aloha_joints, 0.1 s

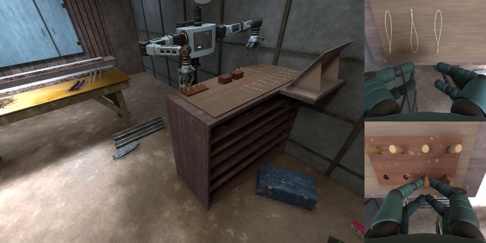R joints 85 90 -89 132 -93 87 -49, 345 -330 941, 0 0 -100, 1 -100 0, 7, tips 19 -10 131, 19 14 131, -19 6 131, -19 -6 131. L joints 82 93 -70 128 -82 99 -54, 343 357 1024, 0 0 -100, 0 -100 0, 34, tips 19 25 109, 19 -25 110, -19 -25 110, -19 25 110. Torso joints 696. Base. Camera 1301 -957 1403, -71 41 -57, 55 83 -8
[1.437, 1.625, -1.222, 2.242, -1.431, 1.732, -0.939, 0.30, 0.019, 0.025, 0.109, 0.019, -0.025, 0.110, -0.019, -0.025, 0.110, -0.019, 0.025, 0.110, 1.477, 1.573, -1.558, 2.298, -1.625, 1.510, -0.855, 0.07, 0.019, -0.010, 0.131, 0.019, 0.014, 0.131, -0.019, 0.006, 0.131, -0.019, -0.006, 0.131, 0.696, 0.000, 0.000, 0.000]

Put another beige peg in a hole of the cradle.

[1.437, 1.625, -1.222, 2.242, -1.431, 1.732, -0.939, 0.31, 0.019, 0.025, 0.110, 0.019, -0.025, 0.110, -0.019, -0.025, 0.110, -0.019, 0.025, 0.110, 1.477, 1.573, -1.558, 2.298, -1.625, 1.510, -0.855, 0.00, 0.019, -0.001, 0.126, 0.019, -0.001, 0.124, -0.019, -0.009, 0.123, -0.019, 0.009, 0.123, 0.696, 0.000, 0.000, 0.000]
